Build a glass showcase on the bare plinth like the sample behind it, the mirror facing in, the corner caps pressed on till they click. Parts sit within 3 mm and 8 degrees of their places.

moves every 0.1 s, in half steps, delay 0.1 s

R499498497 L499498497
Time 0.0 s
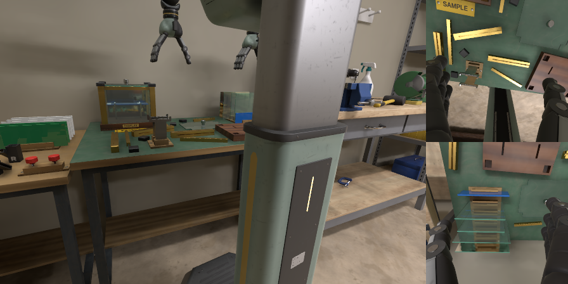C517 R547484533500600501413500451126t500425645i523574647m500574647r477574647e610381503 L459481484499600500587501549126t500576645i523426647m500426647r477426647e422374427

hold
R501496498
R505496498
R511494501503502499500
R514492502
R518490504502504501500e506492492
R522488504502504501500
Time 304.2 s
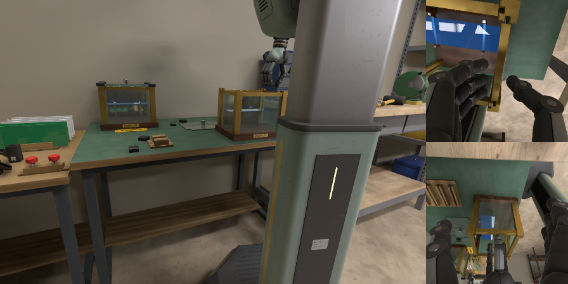C517 R610487519472595487550502413126t500425645i523574647m500574647r477574647e689400488 L571502498492600499592508539025t500522645i523479646m500480647r477479647e511395500

hold
L496498498
hold
hold
L498500499
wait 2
Lt500503501i500496502m500497501r500496501
Lt500515505i500481504m500484504r500481503
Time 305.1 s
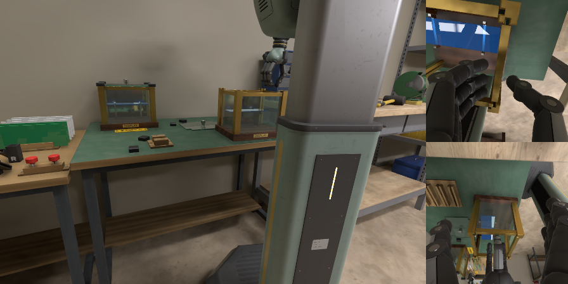C517 R610487519472595487550502413126t500425645i523574647m500574647r477574647e689400488 L570502498492600499592508539025t500522645i523479646m500480647r477479647e510395500

Lt500531505i500454501m500465504r500451500
Lt500544501i500432487m500454500r500436491
Lt500541497i500444484m500461496r500443484
Lt500528495r500462482
Lt500515496i500485491
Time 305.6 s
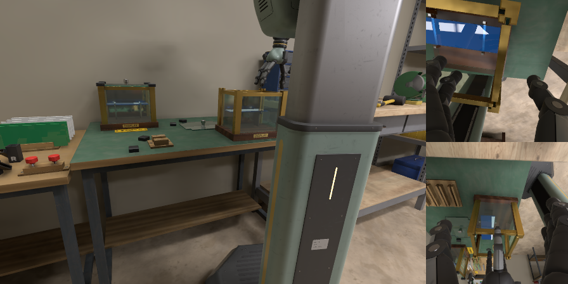C517 R610487519472595487550502413126t500425645i523574647m500574647r477574647e689400488 L570502498492600499592508539107t500560649i523417642m500436650r477418643e511395500

Lt500507497i500491494r500490492
Li500493494
L491490500500494500500t500499499i500495496m500503500e495492497
L477476507501482498500t500495500i500498498m500507500e474482494
L457474515503464499500t500491500m500509500
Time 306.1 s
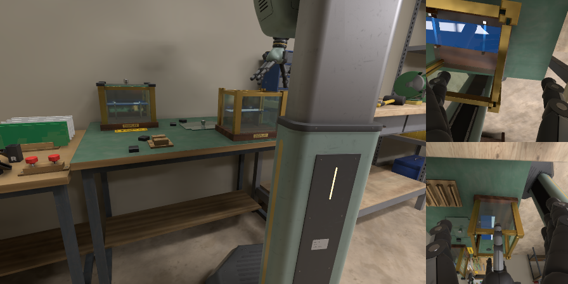C517 R610487519472595487550502413126t500425645i523574647m500574647r477574647e689400488 L570501498492600499591508540126t500574645i523400631m500427647r477398629e510395499

L441484523504448500500t500489499m500510499
L432492527504436500500t500490499m500510499
L429496528504434500500t500492499m500511499
L426496529504432500500t500494500m500511500
L430498526504434500500t500494500m500511500
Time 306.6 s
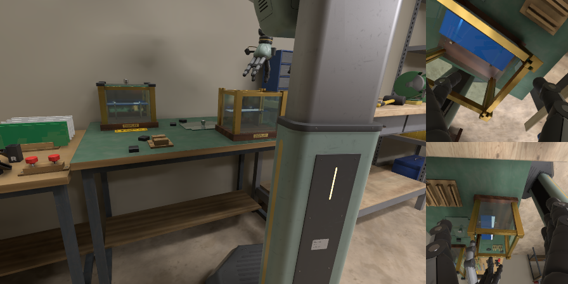C517 R610487519472595487550502413126t500425645i523574647m500574647r477574647e689400488 L554498505493600499560505579100t500561645i523400631m500443646r477397629e493394498

L430498526504434500500t500494500m500511501e442494481
L427498527504432500500t500492499m500511500e447482477
L429498528504432500500t500492500m500512500e449490478
L427500527504432500500t500491500m500512500
L428500530504432500500t500491500m500505500
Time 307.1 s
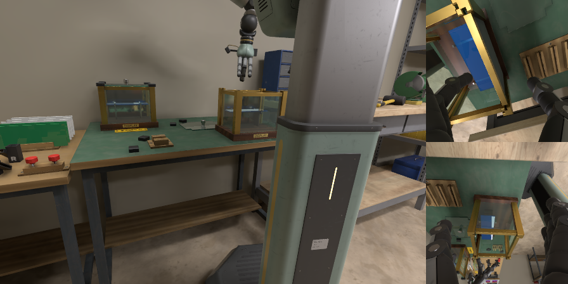C517 R610487519472595487550502413126t500425645i523574647m500574647r477574647e690400487 L535497513495600499501501600075t500552645i523400631m500459647r477397629e476393492

L426500529503432499500t500491500m500505500
L428498530503434499500t500491500m500504500
L429498528504434500500t500491500
L429500528504432500500t500490500e460510477
L430500526503432499500t500494499i500499499m500511498r500501501e466506477
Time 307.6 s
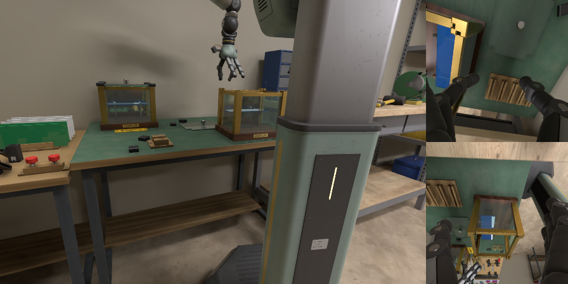C517 R610487519472595487550502413126t500425645i523574647m500574647r477574647e690400487 L516497522496600500440498580054t500540645i523400631m500468647r477397629e461397485

L429498528503432499500t500499500i500498498m500501500r500500499e469514481
L428498530503432499500t500498500m500498500e469516481
L428500530503432499500t500498500i500496497m500495501
L429500528502434501500r500496497
L430500526502434501500i500498498r500496496
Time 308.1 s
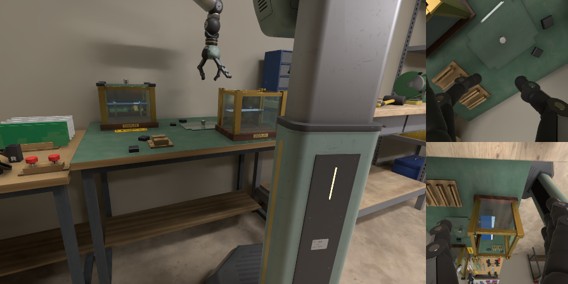C517 R610487519472595487550502413126t500425645i523574647m500574647r477574647e690400487 L496497531498600500404498527047t500534645i523400631m500470646r477401632e451400479

L429500528503432499500
L429504528503434499500r500499499
L429510528502432501500e493514497
L429522528502432501500e498520504
L431534529502434501500e499530506
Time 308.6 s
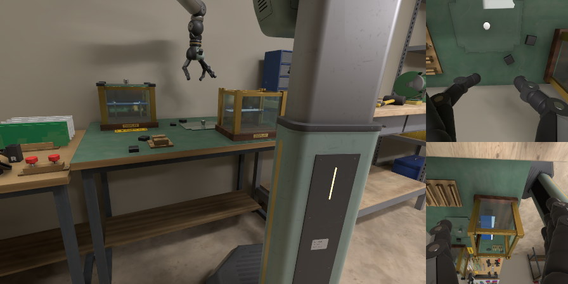C517 R610487519473595487550502413126t500425645i523574647m500574647r477574647e690400487 L477499539499600500407499464046t500533645i523398629m500469647r477397629e447405476

L435552525501438498500e502538510
L446572521501450498500
L463588513502466501500
L482598505502482501500
L494602499502494501500
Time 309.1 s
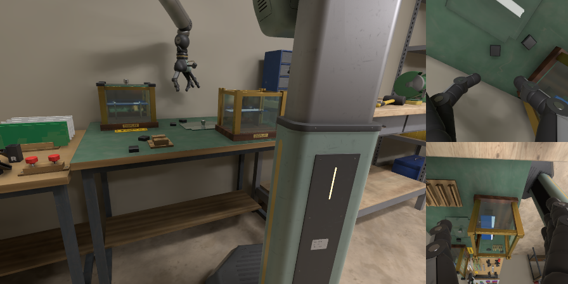C517 R610487519473595487550502413126t500425645i523574647m500574647r477574647e690400487 L461516546500600499437500422046t500533645i523398629m500469647r477397629e447416478

L499602497
L501592498
L499574497
L502548496
L502520496
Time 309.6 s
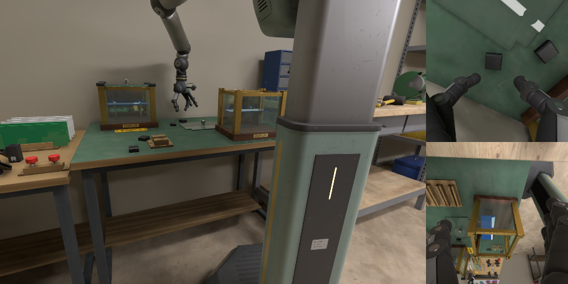C517 R610487519473595487550502413126t500425645i523574647m500574647r477574647e690400487 L461542546500600499439500421046t500533645i523398629m500469647r477397629e453432482

hold
hold
hold
hold
hold
L503498499
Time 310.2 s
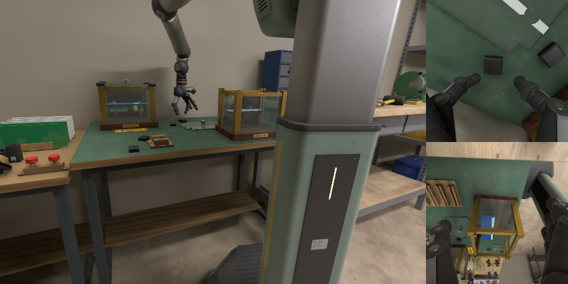C517 R610487519473595487550502413126t500425645i523574647m500574647r477574647e690400487 L461545546500600500439500421046t500533645i523398629m500469647r477397629e453433482

hold
hold
hold
L504516500
L508534502
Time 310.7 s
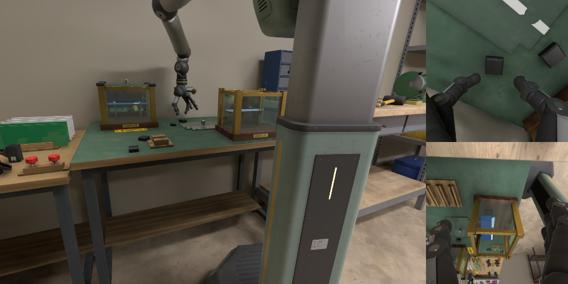C517 R610487519473595487550502413126t500425645i523574647m500574647r477574647e690400487 L461545546500600500439500421046t500533645i523398629m500469647r477397629e453433483

L506538501499502502500
L501530498
L499526497502500501500
L500524496
L499512497
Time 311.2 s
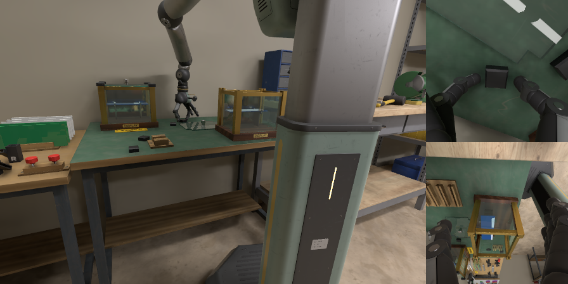C517 R610487519473595487550502413126t500425645i523574647m500574647r477574647e690400487 L462555547499600500439499421046t500533645i523398629m500469647r477397629e458440485

hold
hold
hold
L500500496t500497500m500503500
L500498496t500495500m500504500
hold
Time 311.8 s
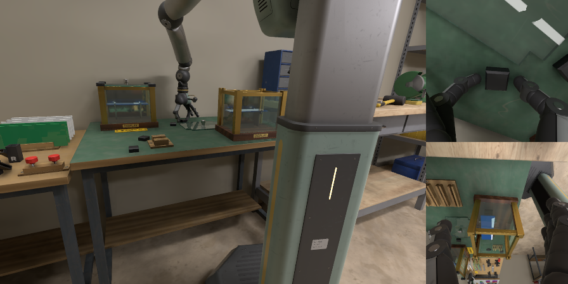C517 R610487519472595487550502413126t500425645i523574647m500574647r477574647e690400488 L462555547500600500439500421044t500532645i523398629m500470646r477397629e458441485

L499498497t500495500m500504500
Lt500495500m500504500
Lt500495500m500504500
Lt500495500m500504500
Lt500495500m500504500
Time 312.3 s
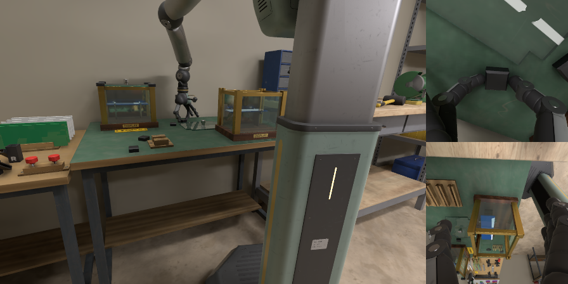C517 R610487519473595487550502413126t500425645i523574647m500574647r477574647e690400487 L462555547499600500439500421032t500525645i523398629m500476646r477397629e458441485

Lt500498500m500504500
L499496497t500488496i500502502m500519494r500503502
Lt500476489i500506505m500537481r500506505
Lt500466481m500548468r500506505
Li500506505r500506505
Lt500466482i500506505m500548469r500506505
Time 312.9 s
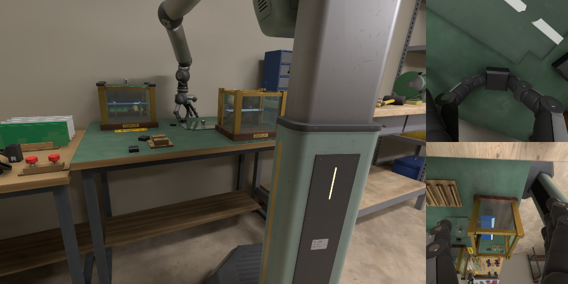C517 R610487519473595487550502413126t500425645i523574647m500574647r477574647e690400487 L462555547499600500439500421025t500522644i523402633m500479646r477402633e458440485

Lt500467483i500506505r500507505
L502492496i500507505m500548468r500507504
L502468496r500507504
L501442498r500507504
L501416498i500502501r500507504e478446494
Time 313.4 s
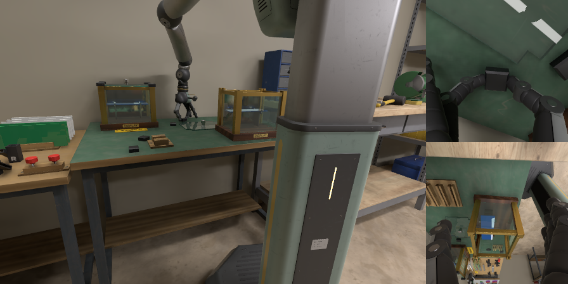C517 R610487519473595487550502413126t500425645i523574647m500574647r477574647e690400487 L462552547499600500439500421025t500521644i523410640m500479646r477412640e457439484

L501400498i500502501r500507504
L504390497i500503501r500506503
L510396494498502499500i500503502
L531406490498504499500i500504502r500503501
L556420485498508499500i500504502e500456500
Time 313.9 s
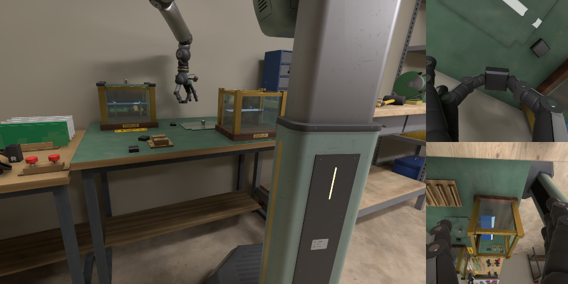C517 R610487519473595487550502413126t500425645i523574647m500574647r477574647e690400487 L463526546499600500438500422025t500521644i523414642m500479646r477421645e449423480

L579442478500512500500e505464504
L593464471500514500500
L600478470498516499500i500503501e525482521
L602482471498516499500e531472524
L600482470500516500500e533478524
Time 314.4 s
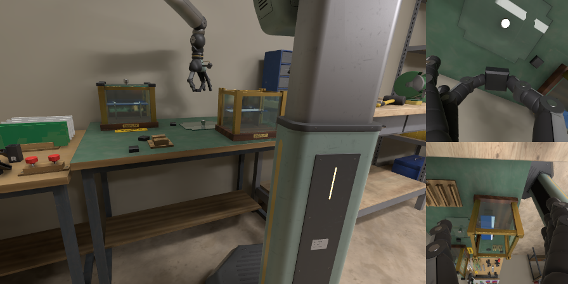C517 R610487519473595487550502413126t500425645i523574647m500574647r477574647e689400488 L485512541499600500429500429024t500521644i523419644m500479646r477423645e450414481

L603482469501516498500i500502501e536486526
L603482469499514497500e544492532
L600482470498514499500e553478534
L600484470500516500500e562470534
L600484470500516500500
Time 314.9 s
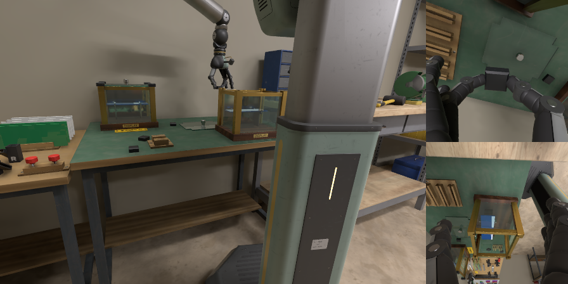C517 R610487519473595487550502413126t500425645i523574647m500574647r477574647e689400488 L513508533499600500420500440024t500521644i523422645m500479646r477423645e461408488

L599480469499516497500
L601480468499516497500
L599482469500516500500e573488528
L599484469500516500500e586468523
L600484470501516498500e586470519
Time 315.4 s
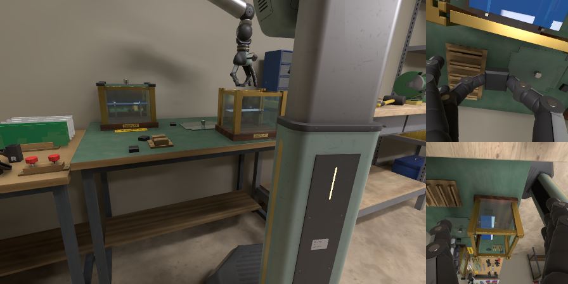C517 R610487519473595487550502413126t500425645i523574647m500574647r477574647e690400487 L540503525499600500412499453024t500521644i523423645m500479646r477423645e478404496

L596484470501514498500e584486515
L576492476501512498500
L550502484499508497500
L522508491498504499500
L504506495
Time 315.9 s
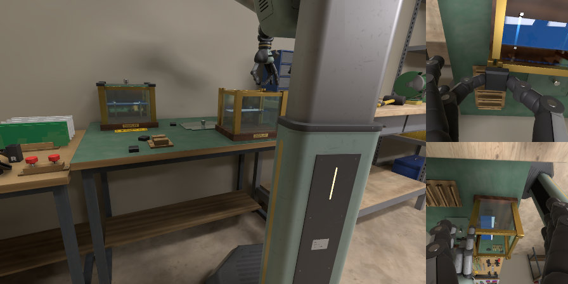C517 R610487519472595487550502413126t500425645i523574647m500574647r477574647e689400488 L563501519500600500407500464024t500521644i523423645m500479646r477423645e497400500

L497502496
hold
hold
hold
hold
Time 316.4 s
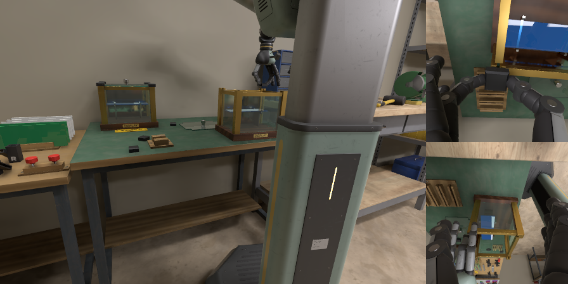C517 R610487519472595487550502413126t500425645i523574647m500574647r477574647e689400488 L564502519500600500407500464024t500521644i523423645m500479646r477423645e498401501

hold
L496500498
L495500497
hold
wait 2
L498502495503502499500
